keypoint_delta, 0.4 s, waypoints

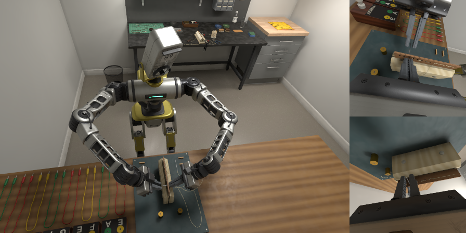R -18 851 374, 63 77 12, -19 0 98, 11. L 46 851 385, -75 64 -14, -19 0 98, 1. Base. Camera 1808, 5 72 69, 100 -7 0

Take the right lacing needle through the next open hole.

R562474512410549481410549481 L500500500501500496499500504 B500500500
